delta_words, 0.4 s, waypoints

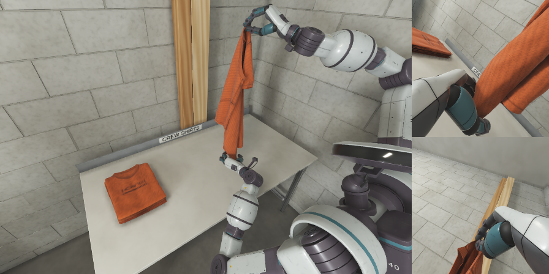R 186 117 927, -72 37 58, -28 -93 23, 0, tips 23 54 151, 31 70 154, 6 67 153. L 190 837 892, 15 31 94, 99 0 -16, 65, tips 21 -15 153, 30 -101 155, 6 -101 154. Base. Camera 1004, 1 61 79, 100 -2 0

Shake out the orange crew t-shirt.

R up 1 tipaway 0t501517493i498486494m500495498 L right 1 away 2 close 10t500495500i500505500m500505500 B500500500
